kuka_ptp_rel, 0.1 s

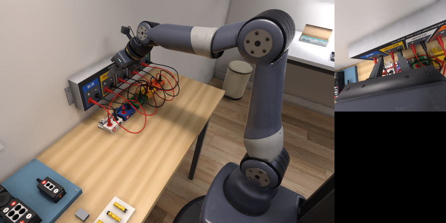R joints 7 25 75 18 44 166, 646 -24 198, 62 14 -77, 2 -99 -17, 41. Torso joints 361. Base. Camera 146 486 625, 35 -67 -66, -86 -51 7

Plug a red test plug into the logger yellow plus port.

PTP_REL {A1 0.45, A2 -2.87, A3 2.02, A4 0.07, A5 0.94, A6 -0.19}
GRIP(79.6)
